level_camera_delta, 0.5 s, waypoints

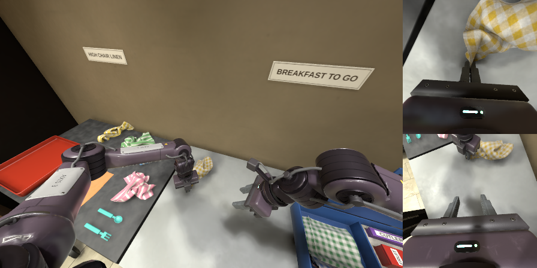R 130 452 207, -41 87 29, 58 0 81, 50. L -72 668 348, 0 100 0, 96 0 29, 2. Base. Head 12 40. Camera 689, 0 64 76, 100 0 0

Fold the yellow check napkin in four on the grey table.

R501500500503501503500 L500483505500504500499
